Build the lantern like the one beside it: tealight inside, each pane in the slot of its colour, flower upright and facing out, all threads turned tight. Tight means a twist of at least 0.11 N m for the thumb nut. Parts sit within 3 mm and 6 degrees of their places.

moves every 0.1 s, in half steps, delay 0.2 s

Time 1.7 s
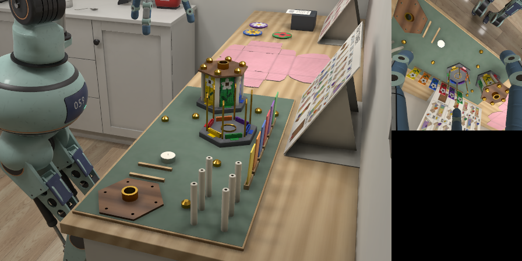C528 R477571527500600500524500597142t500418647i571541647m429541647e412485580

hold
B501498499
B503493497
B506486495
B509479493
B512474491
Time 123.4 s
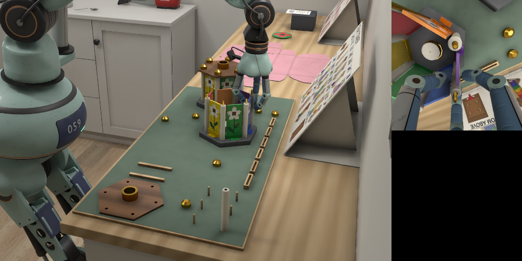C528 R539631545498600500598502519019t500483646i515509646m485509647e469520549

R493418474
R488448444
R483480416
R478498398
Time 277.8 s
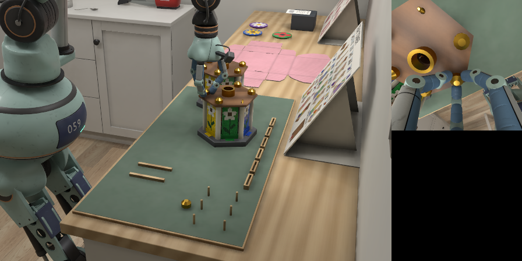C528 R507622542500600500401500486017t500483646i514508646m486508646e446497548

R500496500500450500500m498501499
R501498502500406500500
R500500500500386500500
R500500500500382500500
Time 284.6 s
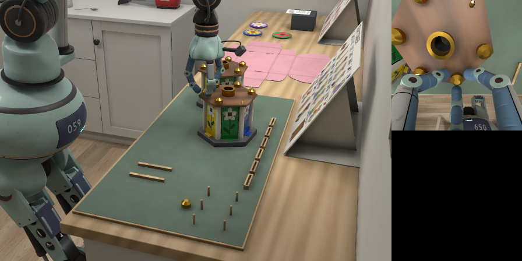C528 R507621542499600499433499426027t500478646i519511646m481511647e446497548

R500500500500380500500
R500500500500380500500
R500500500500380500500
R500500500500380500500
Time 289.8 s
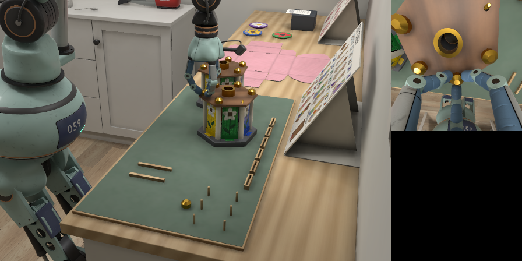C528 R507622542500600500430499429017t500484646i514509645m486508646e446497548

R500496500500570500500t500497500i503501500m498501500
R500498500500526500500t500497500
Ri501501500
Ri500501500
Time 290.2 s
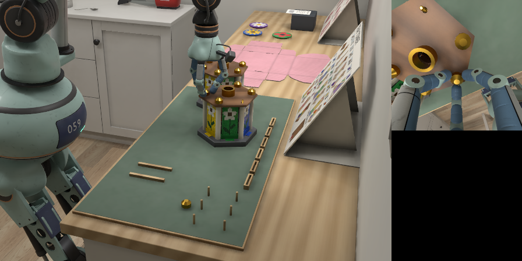C528 R507621542500600500401500485022t500481646i517509646m484509646e446497547

R500500500500490500500t500499500m499501500
R500500500500448500500t500499500i501501500m498502500
R500500500500404500500t500499500i502501501
R500500500500386500500t500499500
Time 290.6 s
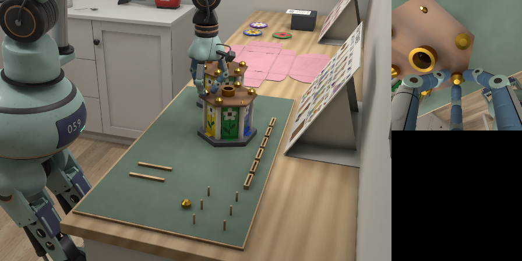C528 R507621542500600500402500478024t500479646i517510646m483509646e446497547

R500500500500382500500
R500500500500380500500
R500500500500380500500
R500500500500382500500
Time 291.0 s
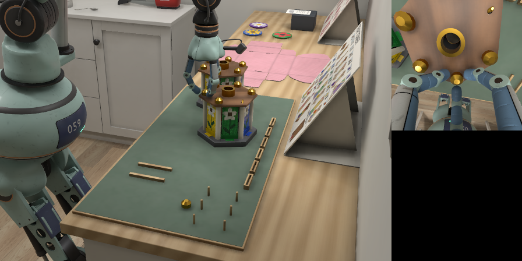C528 R507621542500600500452499412027t500478646i518511646m481511646e446497548

R500500500500382500500
R500500500500380500500
R500500500500380500500
R500500500500380500500
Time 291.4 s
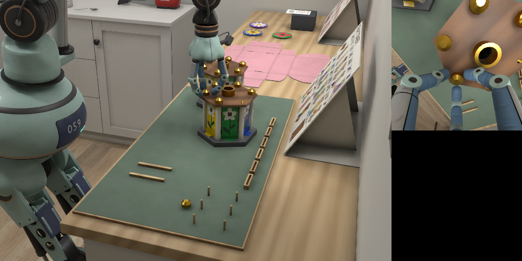C528 R507621542500600499549500413027t500478646i518511646m481511646e445497548

R500500500500380500500
R500500500500380500500
R500500500500382500500
R500500500500380500500
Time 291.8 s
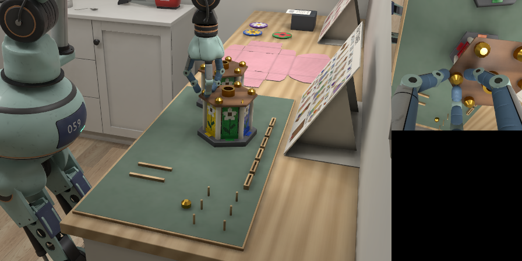C528 R507621542500600500596500472027t500478646i518511646m481511646e445497548

R500502500500380500500
R500502500500380500500
R500500500500380500500
R500500500500378500500
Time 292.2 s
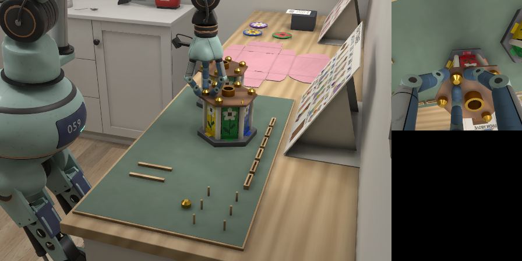C528 R507621542500600500582500557027t500478646i518511646m481511646e445497548

R500500500500378500500
R500500500500380500500
R500500500499380498500
R500500500499380498500
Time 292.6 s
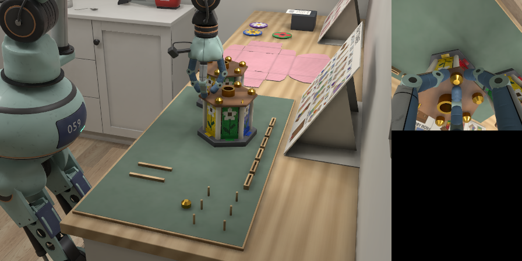C528 R507621542500600500506500600027t500478646i518511646m481511646e446497547

R500500500500378500500t500505500i496497500m504498500
R500500500498378501500
R500500500500390500500t500505500i496497500m504498500
R500500500500430500500i496498500m504498500
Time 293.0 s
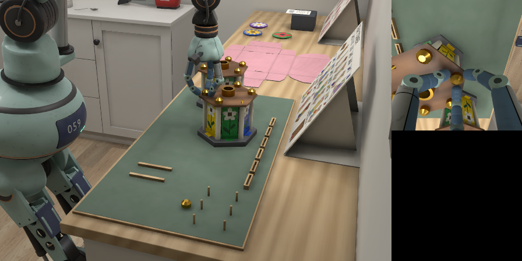C528 R507621542500600500426500567023t500481646i517510647m483510646e446497547

R500500500500474500500t500499500i500500499m504498500
Rt500504498i495497497m504498497
Rt500508496i491494495m509495495
R500500500500508500500
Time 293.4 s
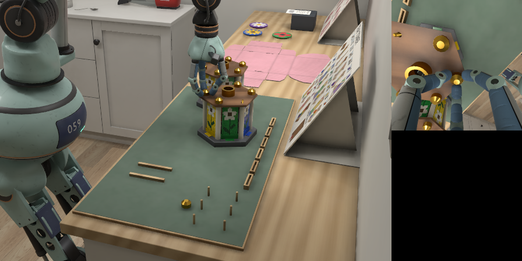C528 R507621542499600500404499530020t500482647i515509647m485508647e446497547

R500500500500544500500t500507497m508496496
R500500500500584500500
R500500500500602500500t500507497i491494495
R500500500500604500500t500508497i489494495m509494496
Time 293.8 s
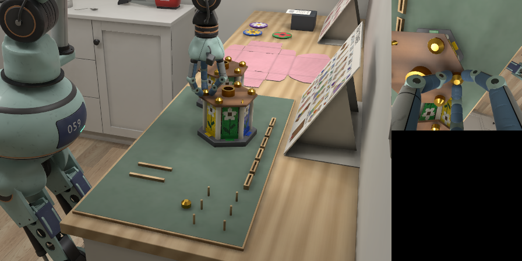C528 R507622542499600500414499550017t500483646i515508646m486508646e446497547

R502500499500606500500t500509496i488493494m510493494
R502500499500606500500t500510496i487493494
R500500500500604500500m510493494
R500500500500606500500
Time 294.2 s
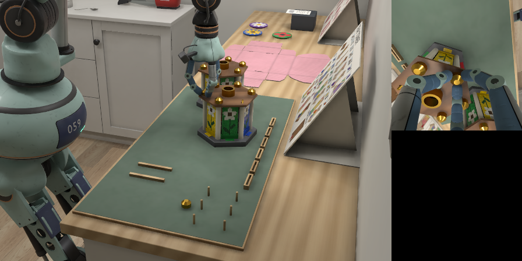C528 R507622542500600500474500597017t500484646i515508646m487508646e446497547

R502500499500608500500
R502498499500606500500t500507497i490495495m507495496
R500498500500606500500t500502499i497498499m502498499
R500496500500598500500t500499500i501500500m499501500
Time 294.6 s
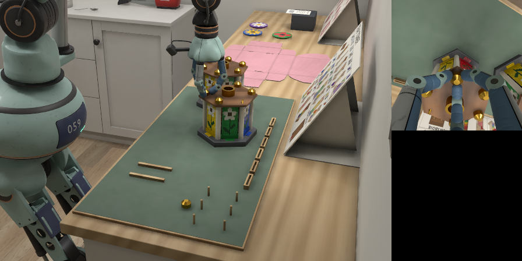C528 R507622542500600500551500586016t500483646i515508646m487508646e446497547

R500496500500564500500t500497500i502502500m497502500
Rt500497500i503502500m497502500
hold
R500500500500500500500t500498500i502501500
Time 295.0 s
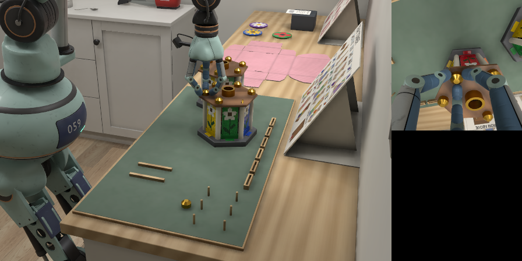C528 R507621542500600500589500545022t500481647i517509647m485510646e445497548

Ri501501500m498500500
R500500500500492500500
R498502501500456500500i500501500
R498502501500418500500
R498500501500398500500
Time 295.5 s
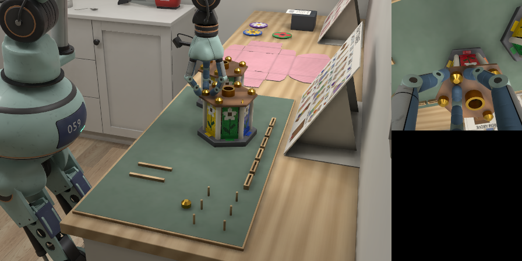C528 R507621542500600500588500547027t500478647i519510647m482511646e445497548

R500500500500394500500
R500500500500396500500
R500502500500396500500
R500502500500394500500
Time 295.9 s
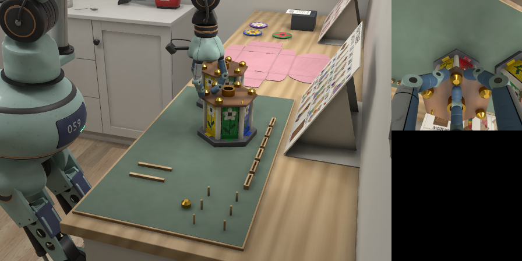C528 R507621542500600500538500593027t500478647i519511647m481511646e445497548

R500500500500394500500
R500500500500394500500
R500500500499394498500t500505500i495497500m503498501
R500502500499396498500
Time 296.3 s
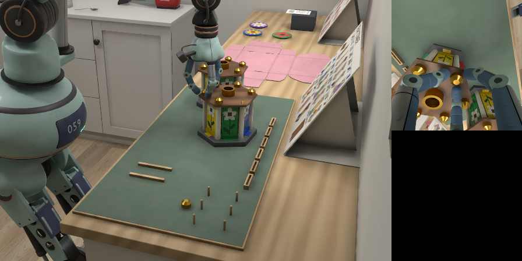C528 R507622542500600500462500592027t500478647i519511647m481511646e446497547

R500500500500404500500t500505500i495497500m504498500
R500500500500440500500t500501500i499499500m505497500
R500500500500478500500m505497499
Rt500504498i495496497m504498498
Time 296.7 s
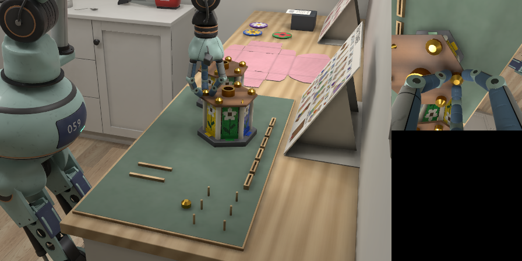C528 R507622542500600500408500540020t500482647i515509647m484509647e446497547

Rt500508497i490494495m507497496
R500502500500508500500t500511495i487492493m510495494
R501502502500542500500t500513494i483489490m515493492
R501504502500574500500t500513494i482489490m515492491
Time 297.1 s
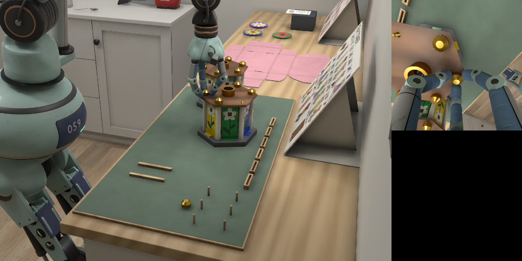C528 R507622542500600500405500531019t500482647i515509647m485508647e446497548

R500502500500572500500t500514494i480491489m515491491
R500502500500556500500t500515492i476492487m517490489
R501502502502546499500t500516491i473493485m520488487
R501502502502540499500i471495485m521487486
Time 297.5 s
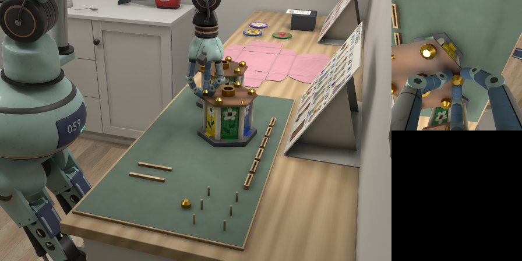C528 R507622542499600500425500566018t500484646i518505647m486508646e446497548

R501502502501540497500
R501502502499542498500t500515492i470498485
R501502502502542499500i468500485
R500500500502542499500t500512494i475503489m517487489
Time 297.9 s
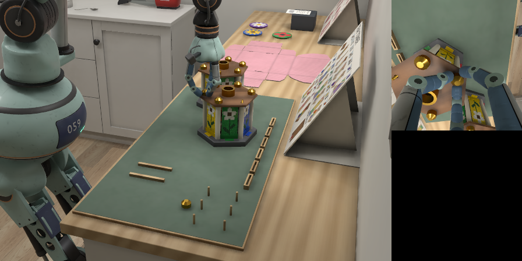C528 R507622542499600500449500586017t500486646i519502647m486509646e446497548

R500500500499542498500t501513493i472503487m518484487
R501502502500542500500i471502486m519483486
R501502502500540500500t501513493i471503486m519482486
R502500499500540500500i470503486
